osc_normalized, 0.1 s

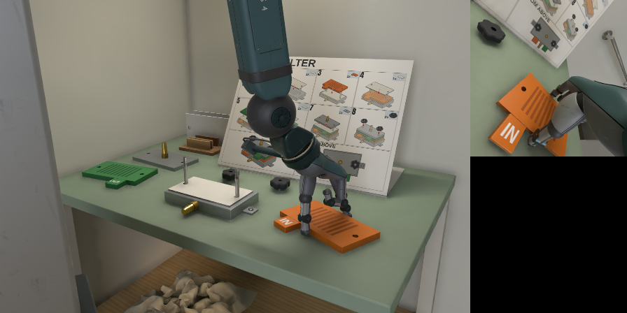R 3 -549 14, -15 -1 -99, 8 -100 0, 60, tips 14 -4 124, 15 98 126, 6 44 66. Base. Camera -528 -105 361, 85 -42 -32, -45 -89 -2

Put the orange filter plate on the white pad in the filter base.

[0.001, -0.004, 0.001, 0.005, 0.002, 0.006, 0.05, 0.000, 0.000, 0.000, 0.000, 0.000, 0.000, 0.000, 0.000, 0.000, 0.000, 0.000, 0.000]
